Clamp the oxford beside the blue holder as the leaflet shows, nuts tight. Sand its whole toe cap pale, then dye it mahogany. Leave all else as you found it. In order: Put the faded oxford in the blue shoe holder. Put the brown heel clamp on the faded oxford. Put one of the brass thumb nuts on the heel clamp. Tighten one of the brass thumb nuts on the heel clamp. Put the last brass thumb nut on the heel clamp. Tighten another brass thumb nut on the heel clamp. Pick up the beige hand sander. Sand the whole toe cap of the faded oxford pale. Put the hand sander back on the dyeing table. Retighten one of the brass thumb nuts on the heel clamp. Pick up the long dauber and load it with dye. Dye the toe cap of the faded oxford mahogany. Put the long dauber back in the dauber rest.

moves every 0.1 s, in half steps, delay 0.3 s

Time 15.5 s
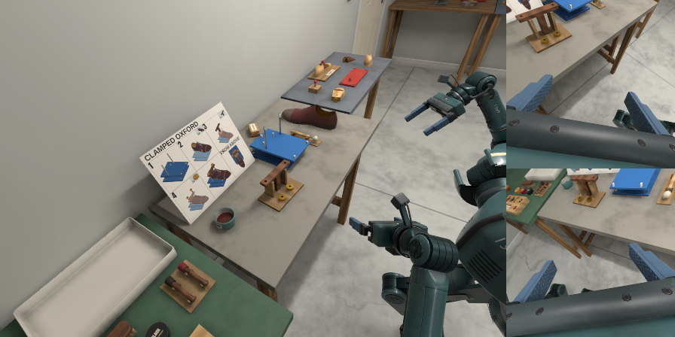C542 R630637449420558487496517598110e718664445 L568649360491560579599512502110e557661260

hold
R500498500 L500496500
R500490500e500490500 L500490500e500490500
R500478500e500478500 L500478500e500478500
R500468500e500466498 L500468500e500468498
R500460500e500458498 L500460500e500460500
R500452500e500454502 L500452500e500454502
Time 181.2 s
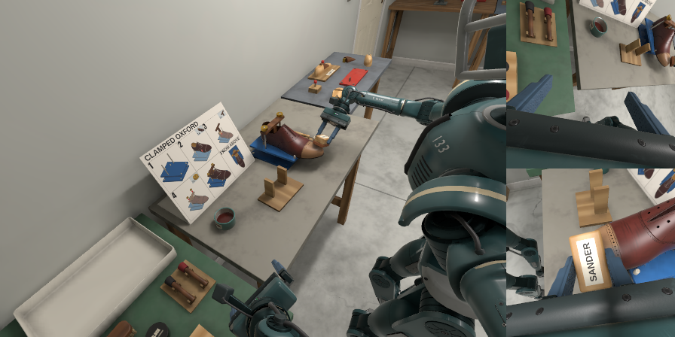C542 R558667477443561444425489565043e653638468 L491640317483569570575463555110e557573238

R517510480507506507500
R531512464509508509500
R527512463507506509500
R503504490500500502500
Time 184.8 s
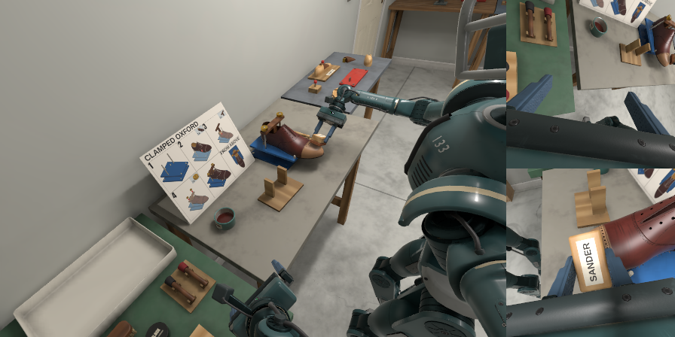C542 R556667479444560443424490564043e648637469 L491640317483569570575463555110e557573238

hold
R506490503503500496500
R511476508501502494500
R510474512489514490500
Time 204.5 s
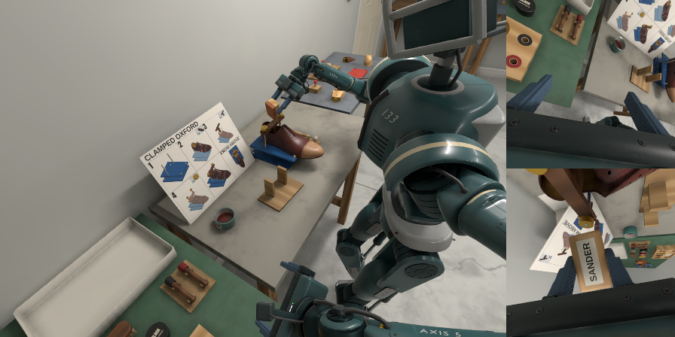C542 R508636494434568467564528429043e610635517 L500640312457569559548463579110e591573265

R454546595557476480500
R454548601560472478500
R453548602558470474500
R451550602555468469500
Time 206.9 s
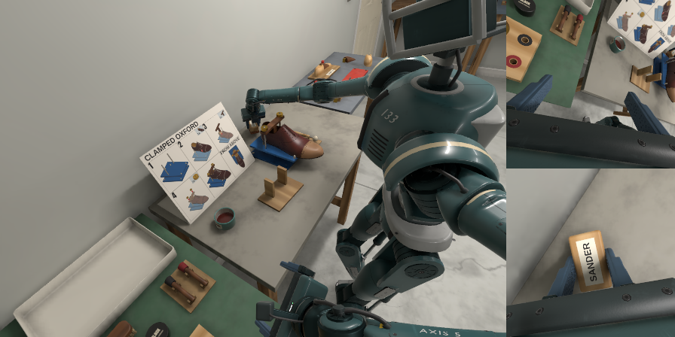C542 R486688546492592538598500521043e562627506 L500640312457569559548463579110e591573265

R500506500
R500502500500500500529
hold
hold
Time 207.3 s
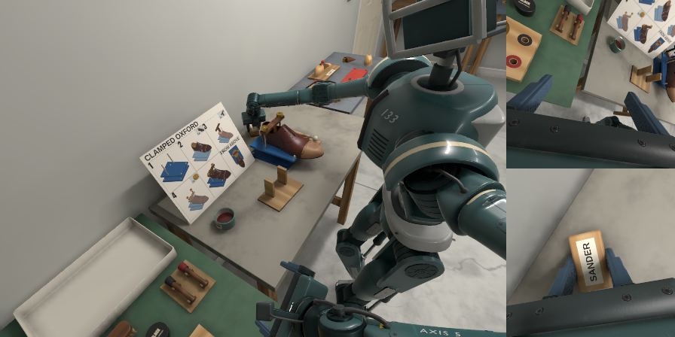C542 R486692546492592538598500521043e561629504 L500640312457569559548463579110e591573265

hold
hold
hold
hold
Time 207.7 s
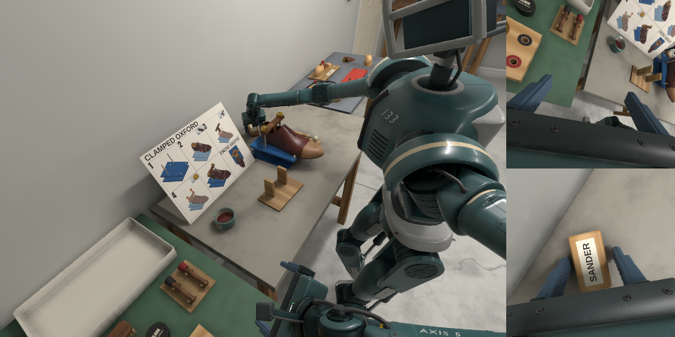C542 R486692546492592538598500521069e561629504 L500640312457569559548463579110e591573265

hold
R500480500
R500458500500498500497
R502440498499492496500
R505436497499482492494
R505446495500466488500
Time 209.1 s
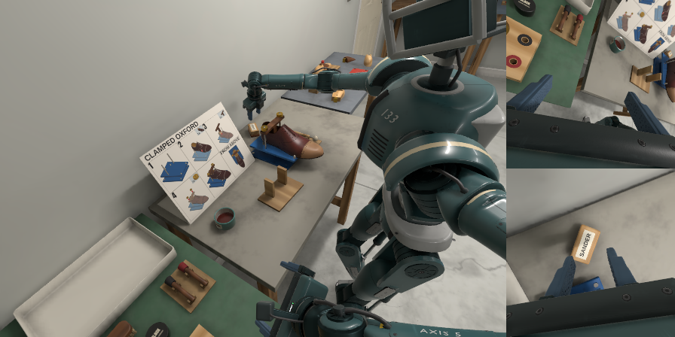C542 R489668542491595530564482575048e568619514 L500640312457569559548463579110e591573265

R517446482495412477500
R516444484495412479500
R519448482495412479500
R523460477495412481500
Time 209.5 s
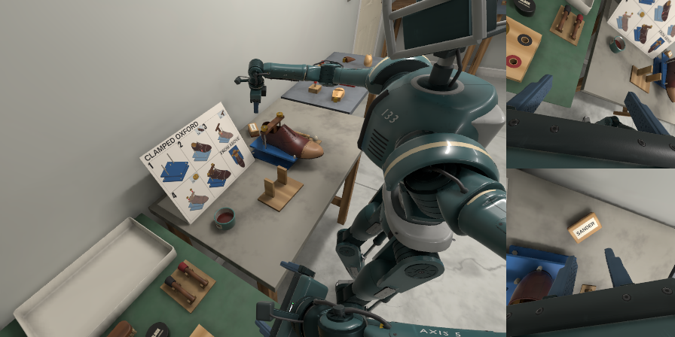C542 R493655538494597523493477597043e570612517 L500640312457569559548463579110e591573265

R530474472494412483500
R539486467494412485500
R544496462494412487500
R544502458493412489500
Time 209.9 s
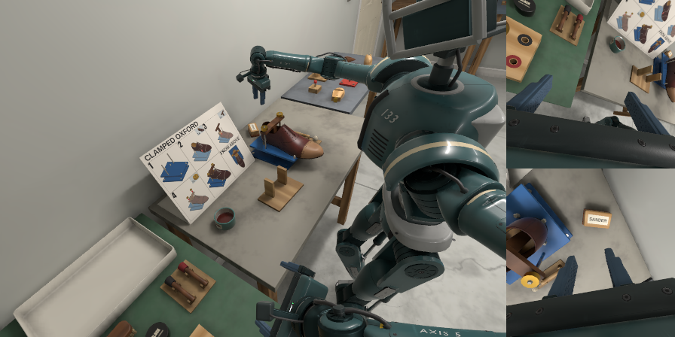C542 R497645534496599516439484577043e572608519 L500640312457569559548463579110e591573265

R544502458493412489500
R542504461493418491500
R537504465493426493500
R532504472493436495500
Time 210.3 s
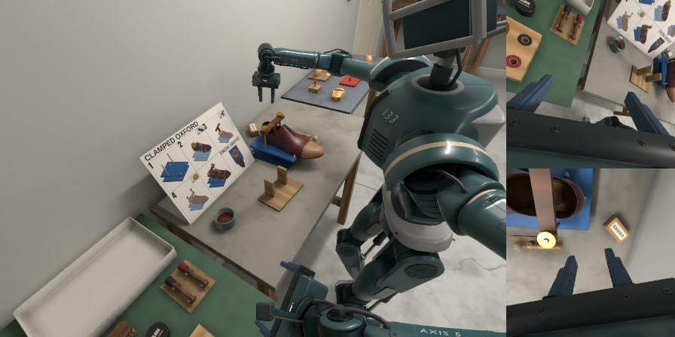C542 R506644526497599510403494523043e580607523 L500640312457569559548463579110e591573265

R528504476495446495500
R521506481494460497500
R516510486496470497500
R507516491498482500500
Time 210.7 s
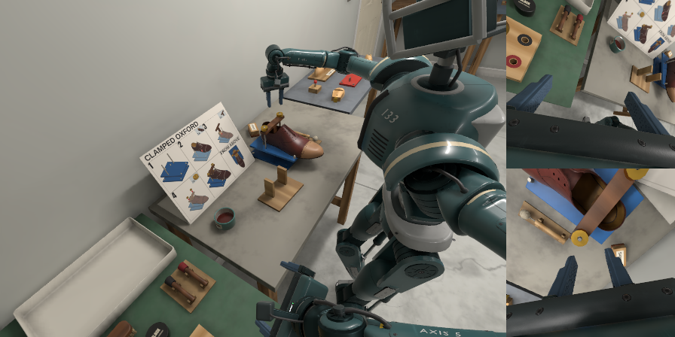C542 R514644519498600504406500467043e588606525 L500640312457569559548463579110e591573265

R503522496
R500516502
hold
R500500500
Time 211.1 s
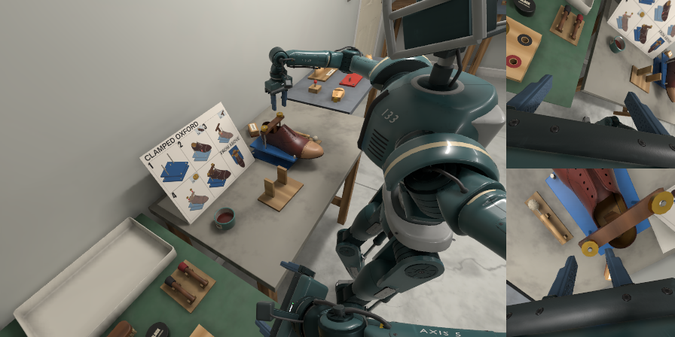C542 R517647516499600501416500445043e591606526 L500640312457569559548463579110e591573265

hold
hold
hold
R500512500500496498500
R500524500500490498500
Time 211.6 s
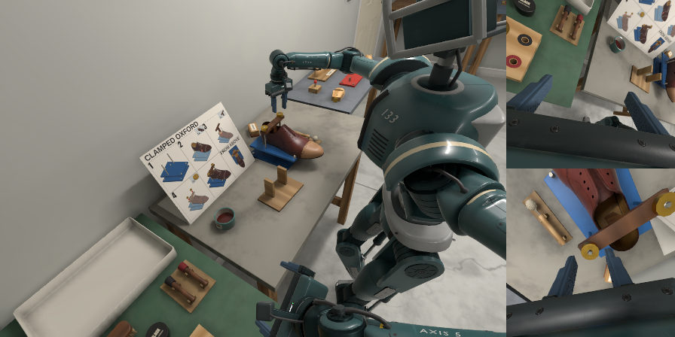C542 R518649516499600501416500445043e591606526 L500640312457569559548463579110e591573265

R500528498500490500500
R500524498500494500500
R500520500
R500516500
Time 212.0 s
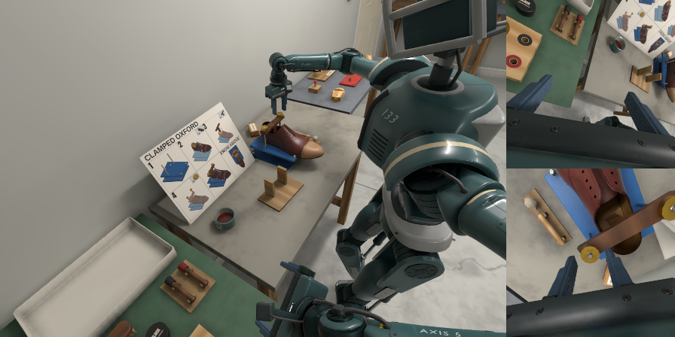C542 R518653516500600501419500441043e591607526 L500640312457569559548463579110e591573265

R500510500
hold
hold
hold
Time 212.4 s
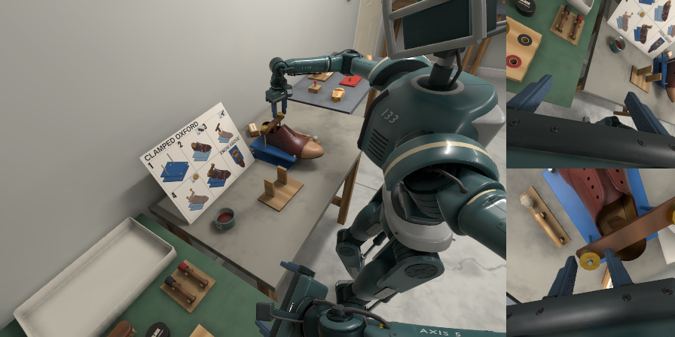C542 R518656515500600501420500440043e591608526 L500640312457569559548463579110e591573265

R500498500500500500460
R500498500500500500460
R500500500500500500460
hold
R498500500
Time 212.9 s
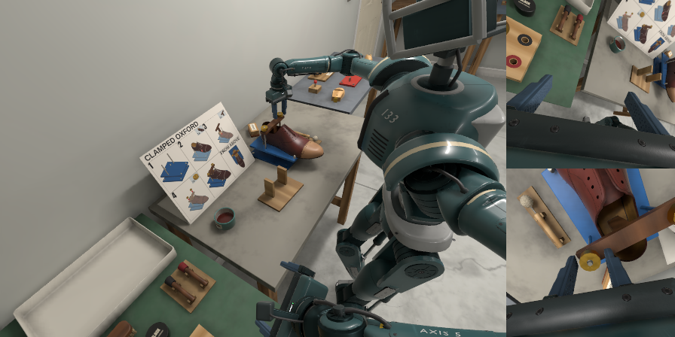C542 R518656515500600501420500440037e591608526 L500640312457569559548463579110e591573265

hold
R498500500500522500500
R498500500500560500500
R498500500500590502500
R498500500500600502500
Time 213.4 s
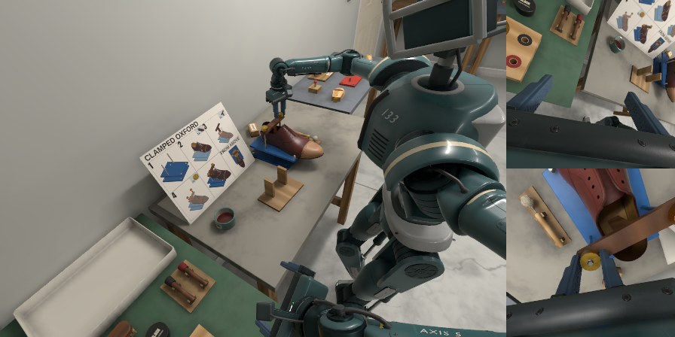C542 R518656516500600501420501440028e591608526 L500640312457569559548463579110e591573265

R498500500498602500500
R498500500498604500500
R498500500500602500500
R498500498500600500500
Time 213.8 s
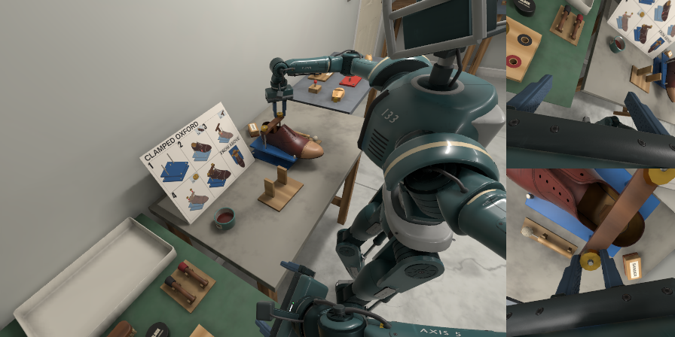C542 R518656516500600501400500490029e592609526 L500640312457569559548463579110e591573265

R498500500500604502500
R498502500500602500500
R500502500500576500500
R500502500500540500500
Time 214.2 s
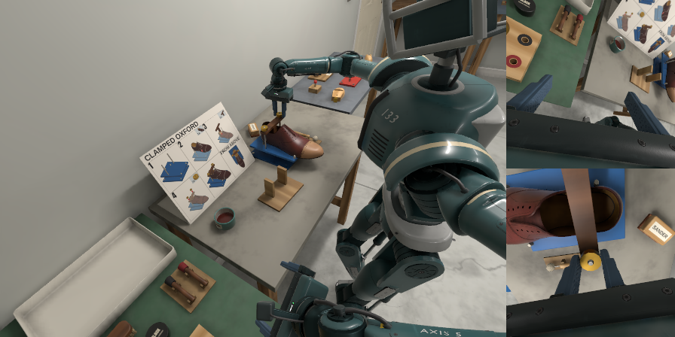C542 R518656515500600500420500560030e591610525 L500640312457569559548463579110e591573265

hold
R500500500500504500500
hold
hold
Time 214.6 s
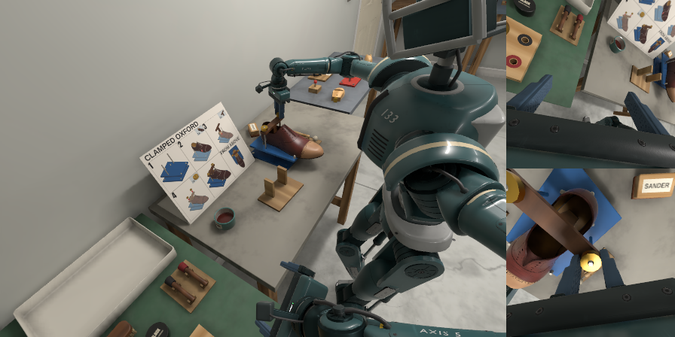C542 R517656515500600500462500592029e591610525 L500640312457569559548463579110e591573265

R500500500500500500513
hold
hold
hold
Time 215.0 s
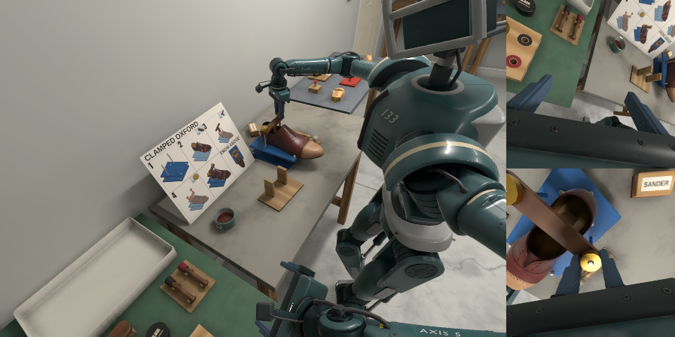C542 R518656515500600500463500593029e591610525 L500640312457569559548463579110e591573265

hold
hold
R500482500
R495464493
R476464468500492500500
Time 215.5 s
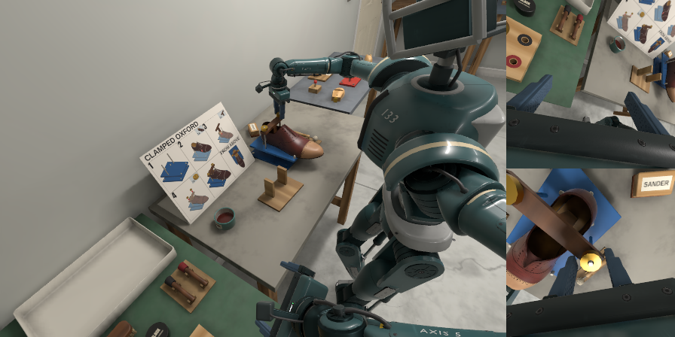C542 R518656515500600500463500593042e591610525 L500640312457569559548463579110e591573265

R458476440500486500500
R445486420500482500500
R439492415500480500500
R448498426500482498500e430504470
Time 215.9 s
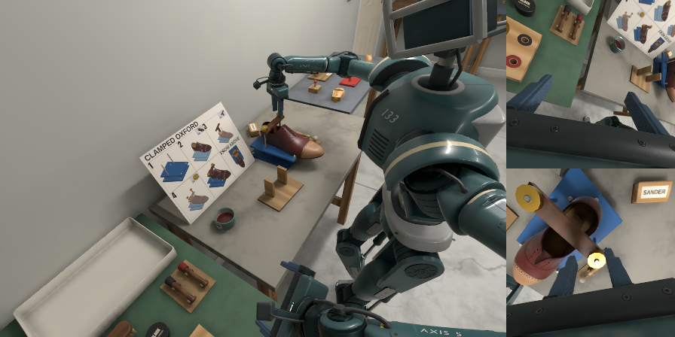C542 R513650509500600500458500591042e585611524 L500640312457569559548463579110e591573265

R460500442500486500500e448488479
R475498464500492500500e469486488
R486498482500496500500
R495500493
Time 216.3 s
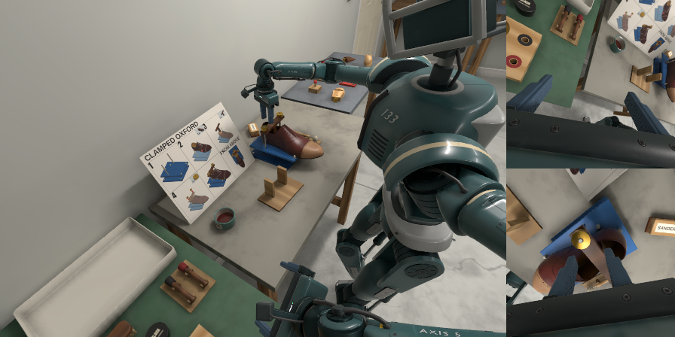C542 R502649493500600500447500585042e570611517 L500640312457569559548463579110e591573265

hold
hold
R500514500500496502500
R500528500500492502500
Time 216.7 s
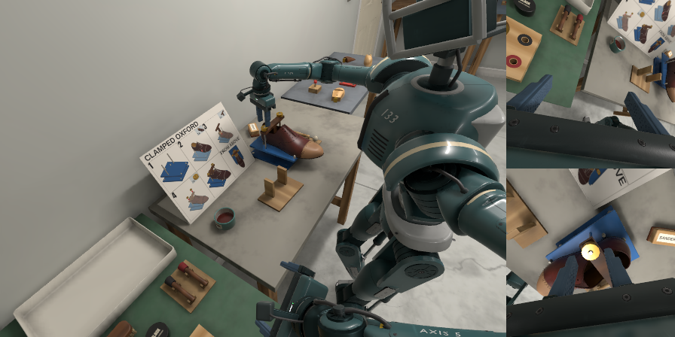C542 R500648490500600500445500584042e567610516 L500640312457569559548463579110e591573265

R500530500500492500500
R500524502
R498520500
R500516500
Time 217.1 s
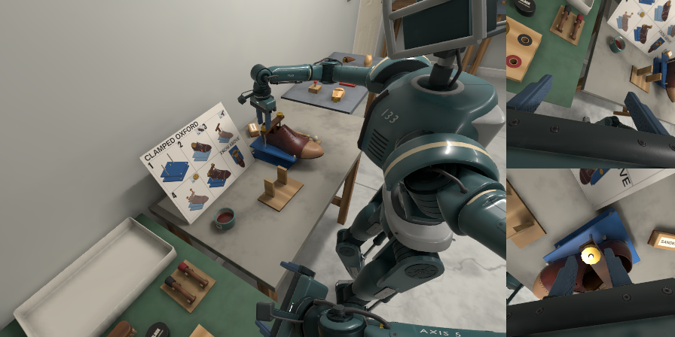C542 R500652490500600500442500581042e568612517 L500640312457569559548463579110e591573265

R500508500
hold
hold
R500500500500500500460
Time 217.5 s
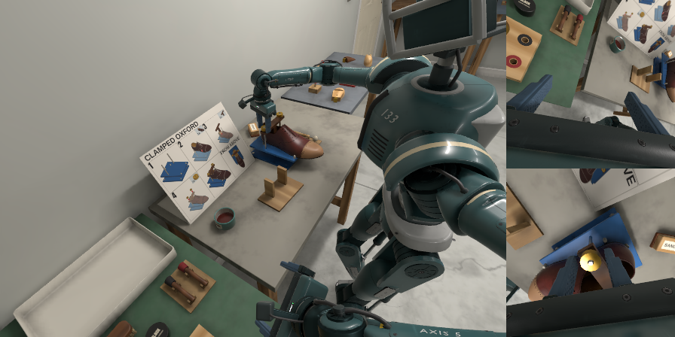C542 R500656490500600500441500581042e569613516 L500640312457569559548463579110e591573265

R500500500500500500460
R500500500500500500463
hold
hold
hold
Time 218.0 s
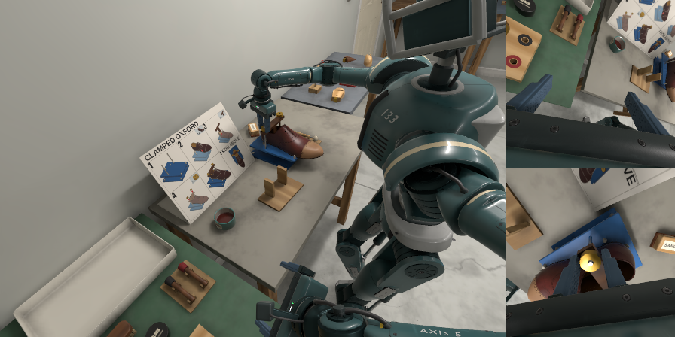C542 R500656490500600500441500581029e569613516 L500640312457569559548463579110e591573265

R500500500500526500500
R500500500500572500500
R500500500500606500500
R500500500500618500500
R500500500500620500500
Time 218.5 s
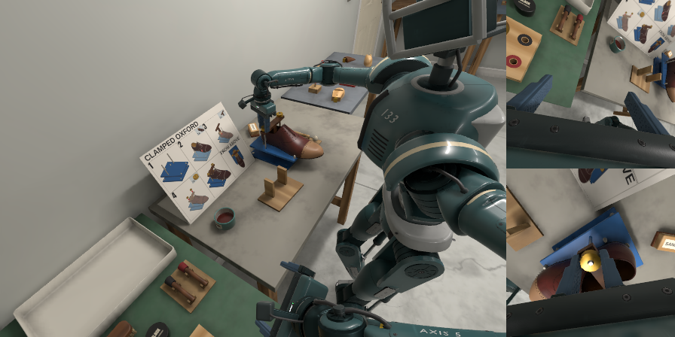C542 R500656490500600500447500585028e569613516 L500640312457569559548463579110e591573265

R500500500500620500500
R500500500500596500500
R500500500500548500500
hold
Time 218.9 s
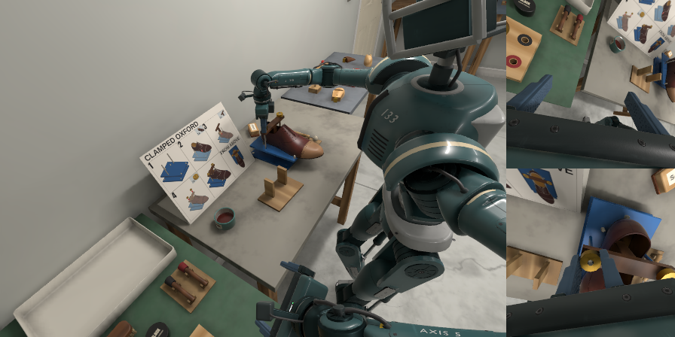C542 R500656490500600501524499597029e569615516 L500640312457569559548463579110e591573265

hold
R500500500500532500500
R500500500500558500500
R498500500500546500500
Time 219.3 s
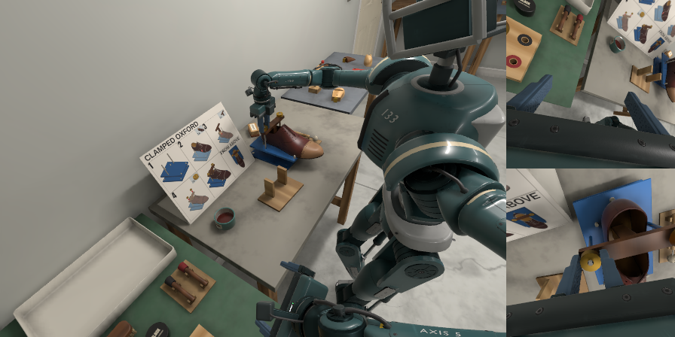C542 R500656490500600501562499578028e569616515 L500640312457569559548463579110e591573265

hold
hold
R500500500500502502513
hold
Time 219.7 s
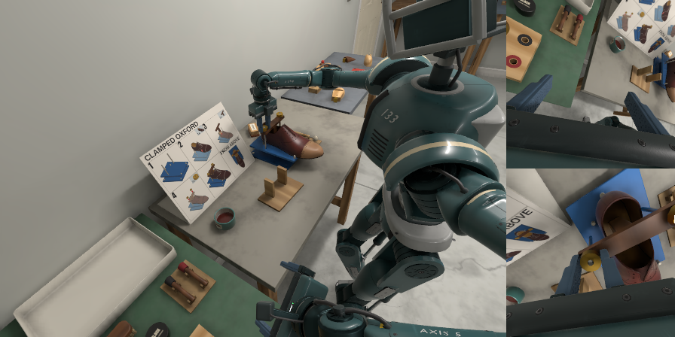C542 R500656490500600501580499559029e568617515 L500640312457569559548463579110e591573265

R500500500500502500500
hold
hold
hold
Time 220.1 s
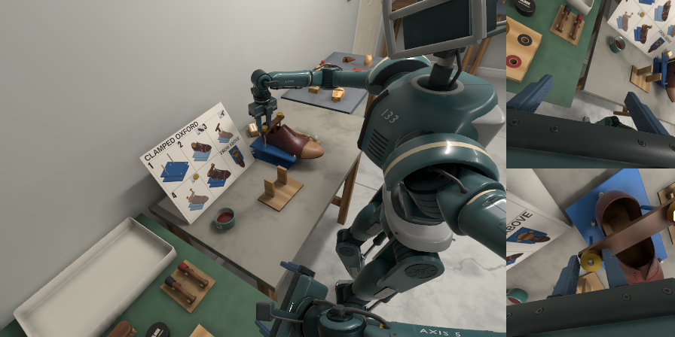C542 R500656490499600501581500558040e569617515 L500640312457569559548463579110e591573265

R500480500
R506460503498498500493e499474508
R527452520493494495500e519456523
R555456542486490488492e546452535
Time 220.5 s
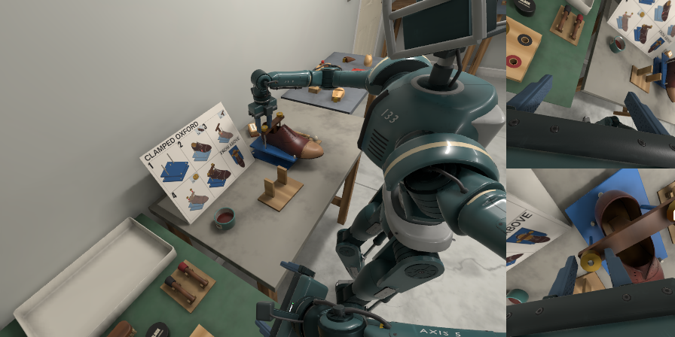C542 R500656490500600501582500557042e569617515 L500640312457569559548463579110e591573265

R577470557480486485500e562466535
R588484565476482484500e574478533
R592498567474482484500e575486527
R590512567474482482500
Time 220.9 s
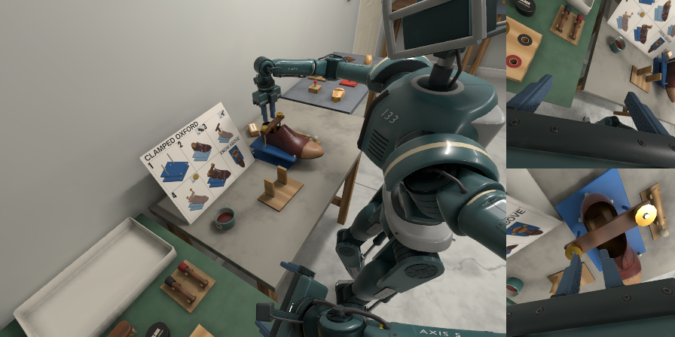C542 R508646496505600493579500562029e573609519 L500640312458569559548463579110e591573265

R578538560472482484500
R571564552470482484500
R561584543470482486500
R552590536471482488500
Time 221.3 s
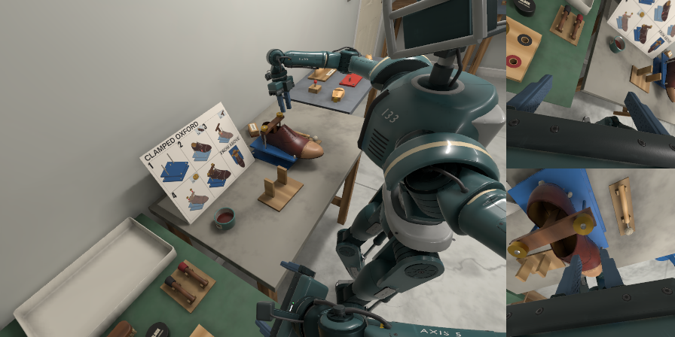C542 R527647511519595476570504572029e589606525 L500640312457569559548463579110e591573265

R544584530475484488500
R537572523481488491500
R526550516487492494500
R515528510492494497500
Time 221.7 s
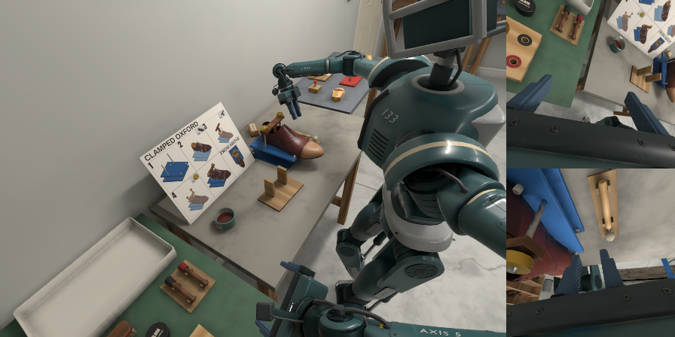C542 R541667521534584458560515579029e594611525 L500640312457569559548463579110e591573265

R505512505
hold
hold
hold
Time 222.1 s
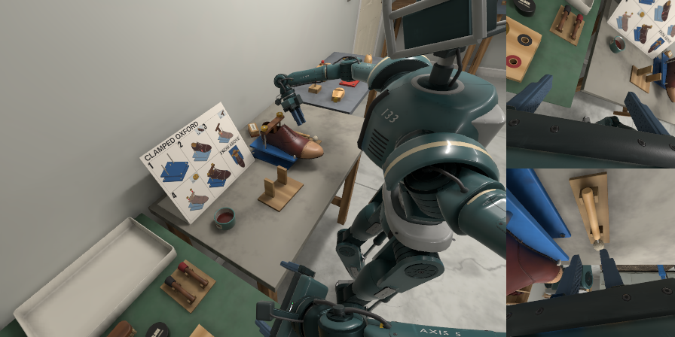C542 R545674523539579453557519580029e592614524 L500640312457569559548463579110e591573265

hold
R500516500
R500536500
R500552500
R500560500
